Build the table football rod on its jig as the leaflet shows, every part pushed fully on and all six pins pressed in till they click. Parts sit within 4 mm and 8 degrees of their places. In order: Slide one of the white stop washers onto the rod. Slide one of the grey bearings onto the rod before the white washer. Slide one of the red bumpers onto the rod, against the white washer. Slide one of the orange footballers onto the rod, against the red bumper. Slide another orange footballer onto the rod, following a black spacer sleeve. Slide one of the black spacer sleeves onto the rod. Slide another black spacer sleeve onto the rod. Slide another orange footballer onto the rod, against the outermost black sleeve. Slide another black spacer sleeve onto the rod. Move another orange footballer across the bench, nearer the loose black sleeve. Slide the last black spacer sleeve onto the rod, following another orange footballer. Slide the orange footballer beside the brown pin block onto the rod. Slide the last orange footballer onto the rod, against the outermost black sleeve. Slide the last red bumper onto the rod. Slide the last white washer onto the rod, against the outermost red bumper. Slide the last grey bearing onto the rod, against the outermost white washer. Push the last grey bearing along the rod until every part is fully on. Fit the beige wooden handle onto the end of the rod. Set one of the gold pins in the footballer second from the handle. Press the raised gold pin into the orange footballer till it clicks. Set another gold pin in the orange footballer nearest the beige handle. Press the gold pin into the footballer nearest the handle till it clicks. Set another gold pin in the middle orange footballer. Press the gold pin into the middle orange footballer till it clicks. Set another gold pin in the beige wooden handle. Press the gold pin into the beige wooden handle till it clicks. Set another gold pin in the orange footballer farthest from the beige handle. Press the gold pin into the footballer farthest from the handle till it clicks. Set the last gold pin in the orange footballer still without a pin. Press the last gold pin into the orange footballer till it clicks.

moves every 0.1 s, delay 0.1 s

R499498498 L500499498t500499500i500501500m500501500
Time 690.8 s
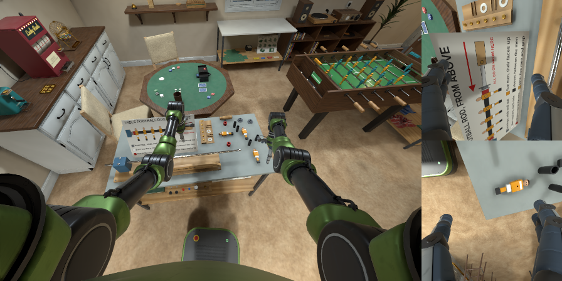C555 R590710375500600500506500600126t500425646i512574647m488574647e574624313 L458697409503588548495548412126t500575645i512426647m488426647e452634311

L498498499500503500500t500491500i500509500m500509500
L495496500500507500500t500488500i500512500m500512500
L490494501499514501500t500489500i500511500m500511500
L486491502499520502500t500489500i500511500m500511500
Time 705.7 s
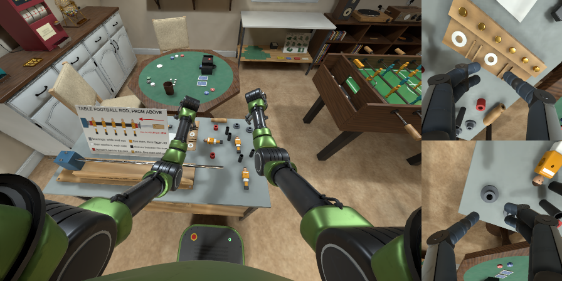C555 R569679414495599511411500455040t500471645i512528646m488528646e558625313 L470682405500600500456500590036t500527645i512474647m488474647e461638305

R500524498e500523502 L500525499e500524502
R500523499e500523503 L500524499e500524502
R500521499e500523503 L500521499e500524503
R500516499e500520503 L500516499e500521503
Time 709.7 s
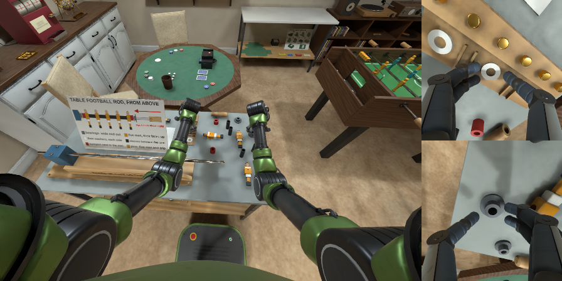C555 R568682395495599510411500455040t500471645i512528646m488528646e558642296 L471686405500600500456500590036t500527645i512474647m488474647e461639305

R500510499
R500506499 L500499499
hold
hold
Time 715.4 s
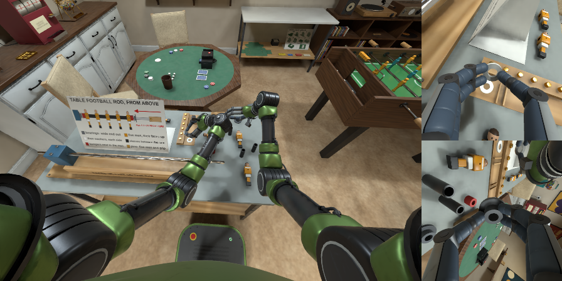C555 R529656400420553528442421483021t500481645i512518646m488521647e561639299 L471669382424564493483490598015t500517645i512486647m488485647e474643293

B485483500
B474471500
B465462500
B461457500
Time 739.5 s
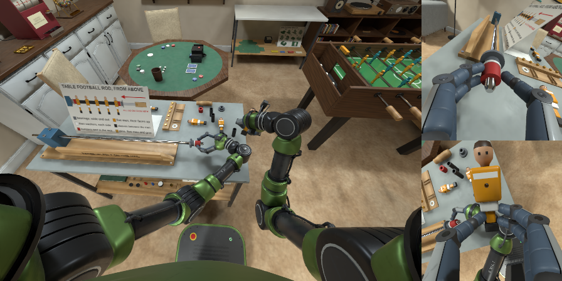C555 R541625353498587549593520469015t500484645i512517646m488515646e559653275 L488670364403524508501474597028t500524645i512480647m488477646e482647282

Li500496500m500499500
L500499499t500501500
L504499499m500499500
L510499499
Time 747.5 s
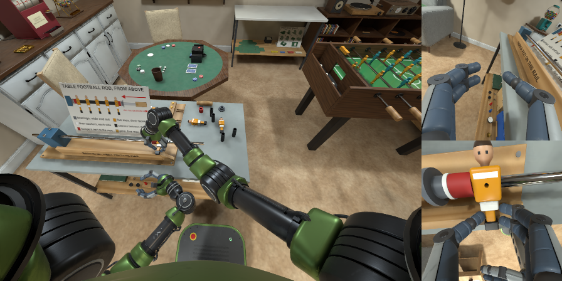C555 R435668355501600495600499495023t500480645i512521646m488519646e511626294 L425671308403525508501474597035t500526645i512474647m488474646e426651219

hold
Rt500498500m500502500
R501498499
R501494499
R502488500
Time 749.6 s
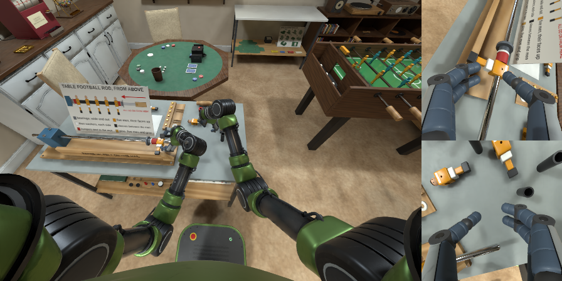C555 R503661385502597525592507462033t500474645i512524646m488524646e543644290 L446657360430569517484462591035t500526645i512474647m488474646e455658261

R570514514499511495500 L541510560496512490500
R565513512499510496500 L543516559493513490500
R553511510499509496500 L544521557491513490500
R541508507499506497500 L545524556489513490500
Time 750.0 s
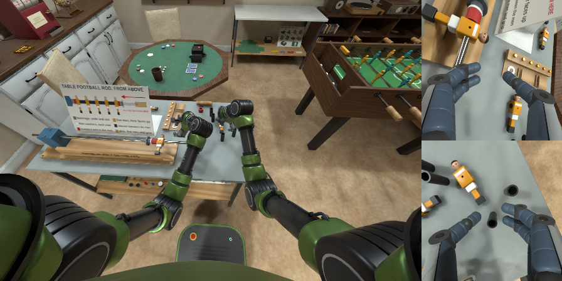C555 R527665390510597523587503450033t500474645i512524646m488524646e550645290 L459659381441578522491467594035t500526645i512474647m488474646e462653278

R524504504 L545526554487513489500
R511501502500502499500 L545527553485512489500
L543527550484512489500
L540525546484511490500
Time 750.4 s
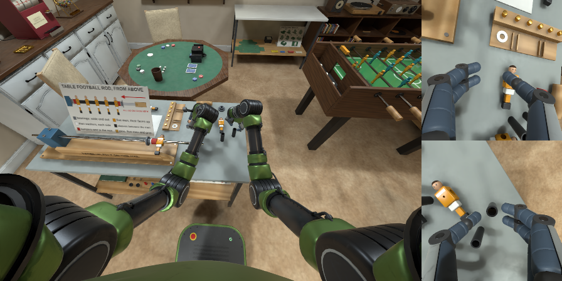C555 R538668392514597521584500445033t500474645i512524646m488524646e554645291 L474668401453587517502482598035t500526645i512474647m488474646e468644296

L533521537486509491500
L525515526489506493500
L514509513494504495500
hold
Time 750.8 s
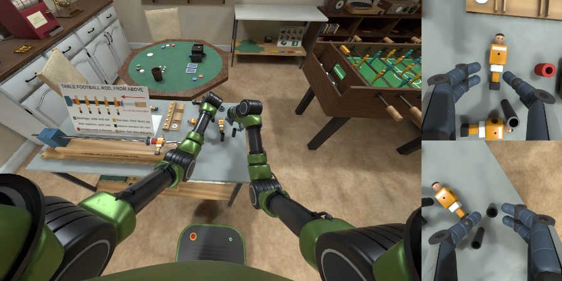C555 R538668392514597522583500445033t500474645i512524646m488524646e553645290 L486675415464593506511498599035t500526645i512474647m488474646e474628313

hold
L500500499
hold
R500500499
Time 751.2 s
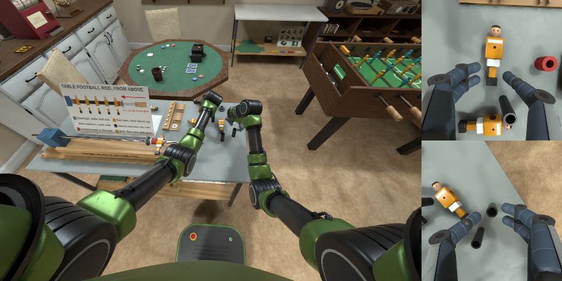C555 R538668392514597522583500445033t500474645i512524646m488524646e554645290 L488676416466594504513500599035t500526645i512474647m488474646e474626315

hold
R500503499 L500503498
R499510500 L500510498
R499519500500499500500 L500517498
R499527500 L500521499
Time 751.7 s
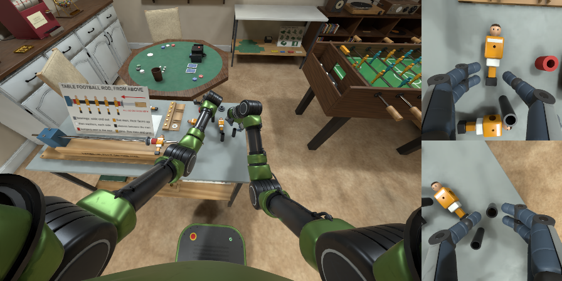C555 R538669392514597522583500445033t500474645i512524646m488524646e554645290 L488678416466594504513500599035t500526645i512474647m488474646e474626315

R499529499 L500519499
R500525499 L500515499
R500517499 L499510499
R500508499
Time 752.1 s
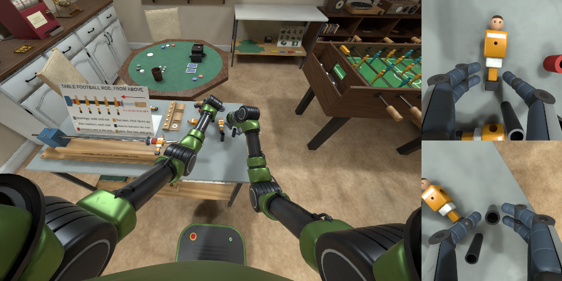C555 R537678392514597521584500445033t500474645i512524646m488524646e554647288 L488685416466594504513500599035t500526645i512474647m488474646e474625315

L499501499
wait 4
R499499499
L499499498
hold
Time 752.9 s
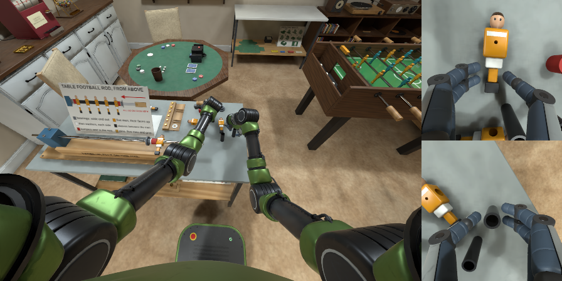C555 R537680393514597522584500445033t500474645i512524646m488524646e554647287 L488686416466594504513500599035t500526645i512474647m488474646e474625315

hold
hold
Rt500504500i500497500m500496500 Lt500496500i500504500m500503500
Li500505500m500504500
Rt500504500i500496500m500496500 Lt500496500i500505500
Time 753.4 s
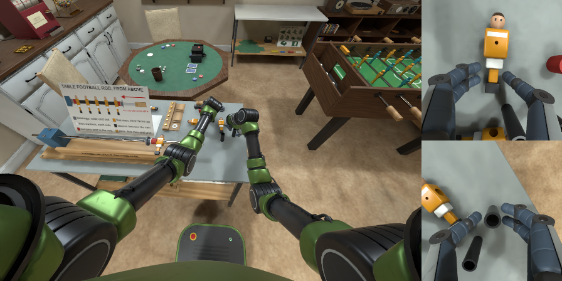C555 R537680393514597522584500445029t500476645i512522646m488523646e554647287 L488686416466594504513500599031t500524645i512476647m488476646e474626315

Rt500504500i500496500m500496500 Lt500496500i500505500m500504500
Rt500504500m500496500 Lt500496500i500505500m500504500
Rt500504500i500496500m500496500 Lt500496500i500505500m500504500
Rt500504500m500496500 Lt500496500i500505500m500504500
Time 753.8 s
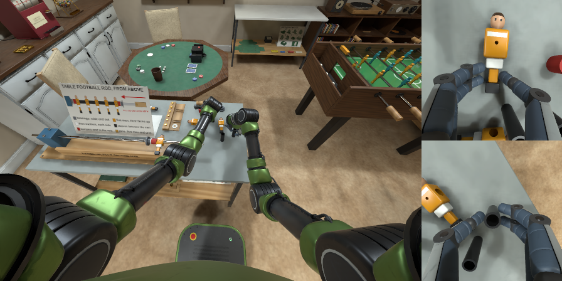C555 R537680393514597522584500445020t500481645i512518646m488518646e554647287 L488686416466594504513500599021t500520645i512482647m488480646e474626315

Rt500504500i500496500m500496500 Lt500501500i500500499m500504500
Rt500499500i500496500m500501500 Lt500501500i500500499m500504500
Rt500502499i500499500m500498499 Lm500504501
Rt500509496i500496498m500493497 Lm500504500
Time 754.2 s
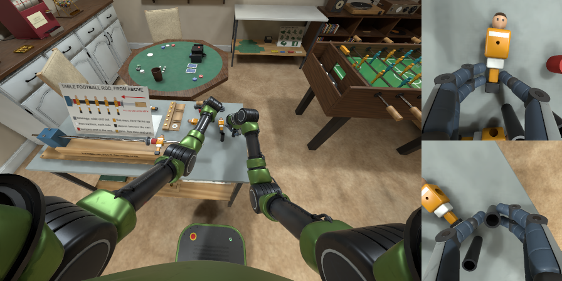C555 R537680393514597522584500445017t500482646i512515646m488517647e554647287 L488686416466594504513500599019t500520646i512483646m488484646e474626315

Rt500513495i500494497m500491497 Lt500496499i500502500m500501499
Rt500509497i500494498m500493498 Lt500490496i500507498m500505497
Rt500509497i500492498m500492498 Lt500485494i500510497m500509496
Ri500492497m500491497 L500498499
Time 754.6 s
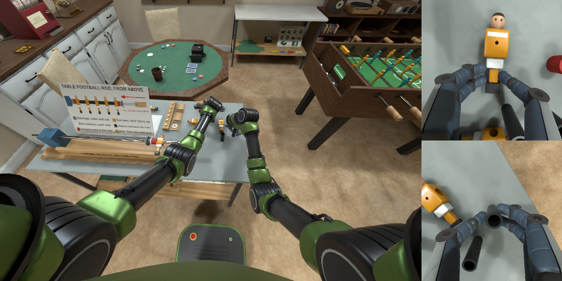C555 R537680393514597522584500445014t500485644i512516646m488516646e554647287 L488686416466594504513500599016t500518645i512483646m488485646e474626315

R499495499 L500494499i500511496m500510496
R499489499m500492497 L500489499500499499500
R498479500501501504500 L499481498500497497500i500512496m500511496
R497472500503501510500 L498474497500494494500
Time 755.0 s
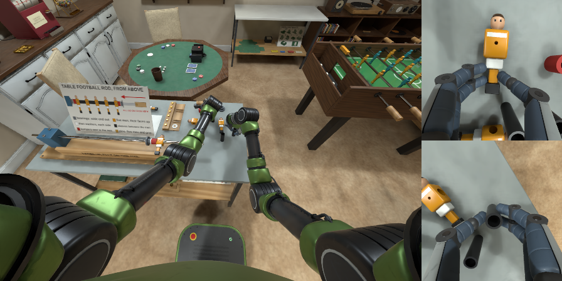C555 R537678392514597522584500445014t500485644i512515646m488515646e554647287 L488684416466594504512500599015t500517644i512483646m488486646e474626315

R492465501506502522500 L496469494501486486500t500487495
R487462500508503533500 L494467490501478478500
R482463496507504541500 L492471486501472472500i500512495
R479469490504504544500t500511496i500491497m500491497 L492475484500471469500
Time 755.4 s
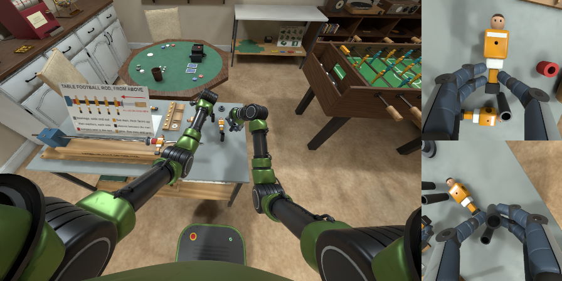C555 R533667393489595528579525444013t500485644i512515646m488515646e556647287 L487674414483599501495498600015t500517644i512483646m488486646e472628314

R478478482500503546500t500512495i500490496m500490496 L491481482500470468500
R478488474496503546500t500514495i500489496m500488496 L491483481500470468500
R478498467492503546500 L491486479500470468500
R477507461488503545500t500513495 L491487479500471468500
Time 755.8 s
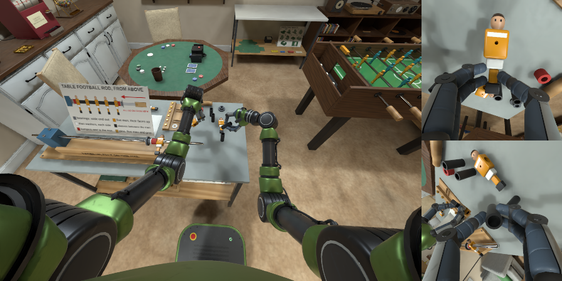C555 R525660387444578529553560441013t500485644i512515646m488515646e561651279 L486668408520598503461505592015t500517644i512484646m488486646e464634310

R476515457484503544500 L491488478500471468500
R476520455481504542500 L491489478500471469500
R476523458479503539500 L492490479499472470500
R478524462479503535500 L493491480499475472500
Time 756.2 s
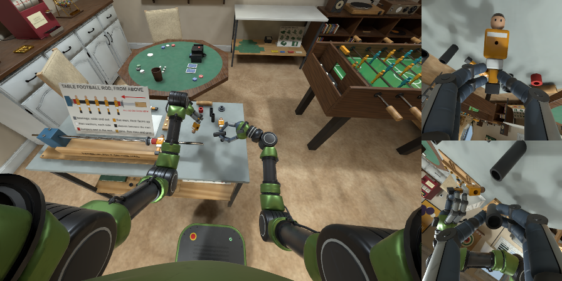C555 R517664373413546520518566427013t500485645i512515646m488515646e561656265 L484664402551584516437524574015t500517644i512484646m488486646e456642301

R482521470482502528500 L494492484499479477500
R486517477486501521500 L496494487499484482500
R491509486492500512500
R496504493496500506500 L499498496500496495500
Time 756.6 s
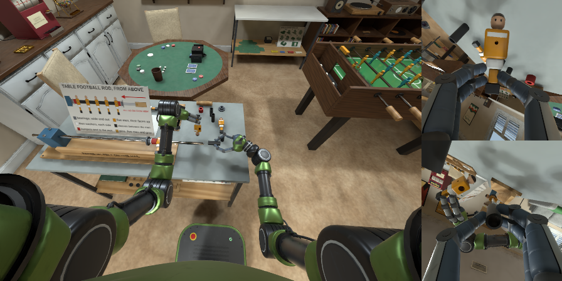C555 R511670364403520515497552414013t500485645i512515646m488515646e560658255 L482661397566569530430542558015t500517644i512484646m488486646e452648292

hold
hold
hold
R493500501501497499500
R487500502501495499500
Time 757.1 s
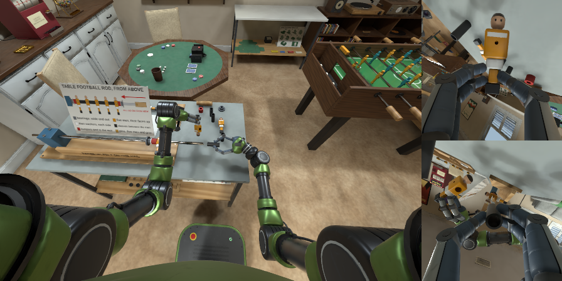C555 R510671363403517515495550413013t500485645i512515646m488515646e560658253 L482661397567567531430544556015t500517644i512484646m488486646e452649290

R483499502
R484499501500497500500
R485499500
R484499500
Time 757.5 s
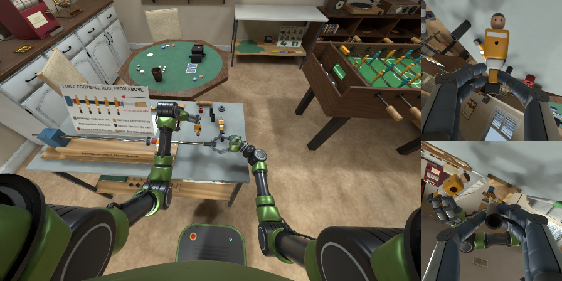C555 R505671363402517511500550414013t500485645i512515646m488515646e559658256 L482661397567567531430544556015t500517644i512484646m488486646e452649290

R479499500
R474499500
R470499501
R468500501
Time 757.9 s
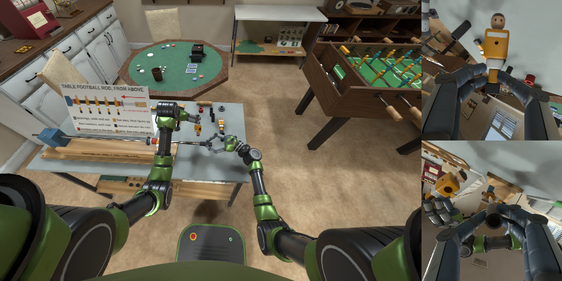C555 R499671364402517510500550413013t500485645i512515646m488515646e558658257 L482661397567567531430544556015t500517644i512484646m488486646e452649290

R471500501
R476500500
R485499500
hold
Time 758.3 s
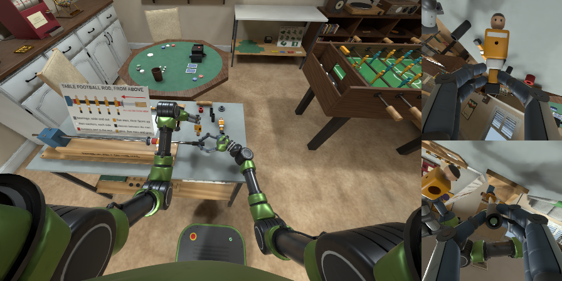C555 R489671364402517510500550413013t500485645i512515646m488515646e557658259 L482661397567567531430544556015t500517644i512484646m488486646e452649290

hold
hold
Lt500488496i500513495m500511496
hold
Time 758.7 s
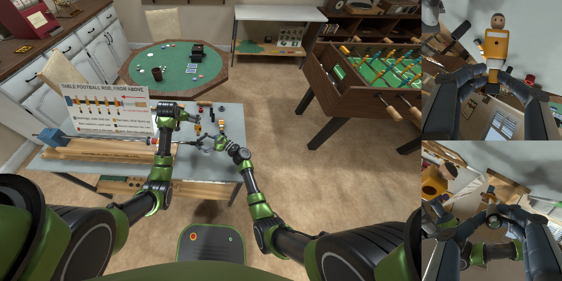C555 R487671364402517510500550413013t500485645i512515646m488515646e556658259 L482661397567567531430544556015t500517644i512484646m488486646e452649290

Rt500506498i500494498m500494498
Rt500501500i500499500m500499500
Rt500499500i500502500m500501500
Rt500498500i500503500m500503500
Rt500497500i500504500m500504500
Rt500493500i500507500m500508500
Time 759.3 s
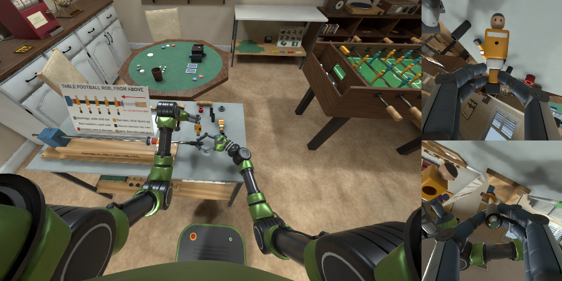C555 R487671364402517510500550413017t500483645i512517646m488517647e556658259 L482661397567567531430544556015t500518645i512484646m488486646e452649290

Rt500493500
hold
hold
Rt500499500
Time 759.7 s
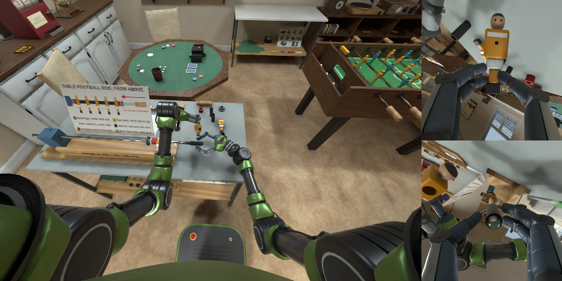C555 R487671364402517510500550413031t500476645i512524646m488524647e556658259 L482661397567567531430544556015t500518645i512484646m488486646e452649290

R502499499
R504499499
R509499498
R513499498
R517499498
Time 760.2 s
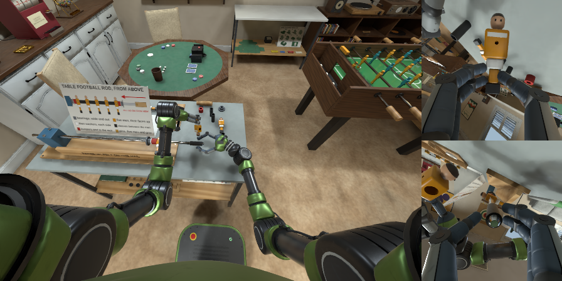C555 R488671364402517510500550413032t500475645i512524646m488525647e557658259 L482661397567567531430544556015t500518645i512484646m488486646e452649290

R520499498
R522499499501500499500
R523498500503500497500
R523495503507500494500 L501497497500498498500
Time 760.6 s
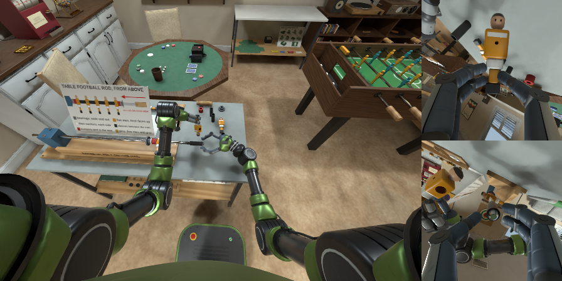C555 R494671364402517510500550414032t500475645i512524646m488525647e558658258 L482661397567567531430544556015t500518645i512484646m488486646e452649290

R522492508512500491500 L502494492501496495500
R522488513516500488500 L504489485503491491500
R522486518518499485500 L506485476504487486500
R523483524520498482500 L509481467504482480500
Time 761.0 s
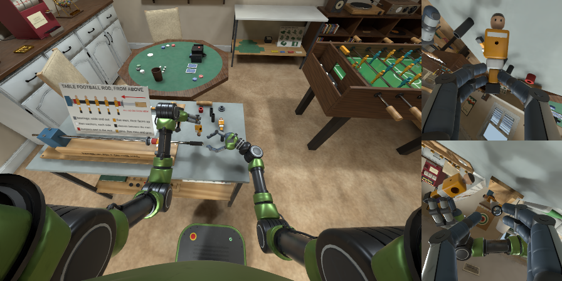C555 R502669366404525513505560420032t500475645i512524646m488525647e559658259 L482659395569564535430546554015t500518645i512484646m488486646e452651287

R525481530523497480500 L511478456504478474500
R528481537525496477500 L513481447501476470500
R531483540525495474500 L514488439498476468500
R533489542524494472500 L514499436493479468500
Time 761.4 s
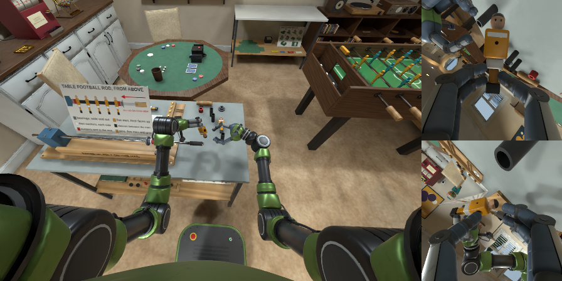C555 R510664376411541519522575438032t500475645i512524646m488525647e560655268 L486652383572543555433563540015t500518645i512484646m488486646e451657268

R536499541522493470500 L514510434489481471500
R537508539519492471500 L512519438487484475500
R537514536515491472500 L511526444485486479500
R532516530511491476500 L509528454486489483500
